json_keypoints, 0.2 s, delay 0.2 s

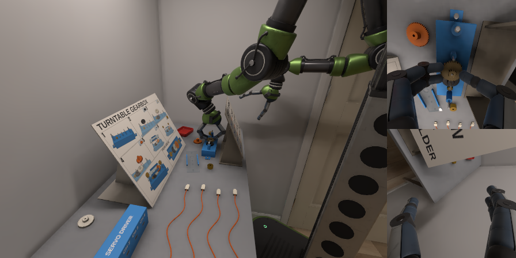R 357 -147 181, 68 19 -71, 68 18 71, 126, tips 0 -75 146, 12 74 147, -12 74 147. L 435 100 49, 0 0 -100, -87 -49 0, 26, tips 0 22 129, 12 -21 131, -12 -21 131. Base. Camera -22 749 443, 61 -69 -39, -75 -66 1
{"right": {"points": [275.4, -169.3, 266.4, 307.1, -160.2, 129.8, 407.1, -133.7, 232.9], "thumb": [0.0, -74.9, 145.6], "index": [11.5, 73.6, 146.7], "middle": [-11.5, 73.7, 146.7]}, "left": {"points": [435.3, 100.2, 169.4, 415.2, 88.9, 49.4, 455.1, 111.5, 49.4], "thumb": [0.0, 21.5, 129.3], "index": [11.5, -21.5, 130.8], "middle": [-11.5, -21.4, 130.8]}, "base": [0.0, 0.0, 0.000]}

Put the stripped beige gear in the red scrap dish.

{"right": {"points": [275.0, -169.2, 266.5, 306.8, -160.1, 130.0, 406.7, -133.6, 233.2], "thumb": [0.0, -74.8, 145.6]}, "left": {"points": [435.4, 100.0, 191.8, 422.2, 92.3, 71.8, 449.1, 107.6, 71.8], "thumb": [0.0, 12.1, 124.1], "index": [11.5, -13.9, 127.0], "middle": [-11.5, -13.8, 127.4]}, "base": [0.0, -0.1, 0.000]}
